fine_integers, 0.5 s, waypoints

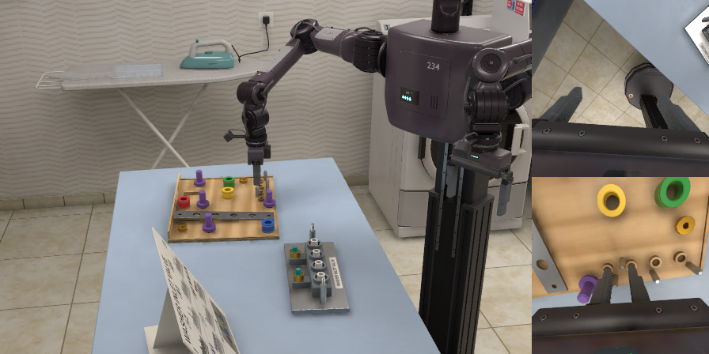R 282 -493 931, 0 1 -100, -71 -71 0, 23. L 400 344 1197, 0 0 -100, 0 -100 0, 110. Base. Camera 1603 1032 1861, -60 -68 -42, -74 67 -2
28250,-49332,93062,-28984,11992,29,2298,39998,34360,119748,-31413,0,17,11000,0,0,0

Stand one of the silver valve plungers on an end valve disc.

28080,-49829,92775,-29031,12014,-9,2298,40049,34397,119719,-31410,-3,26,11000,-6,8,1
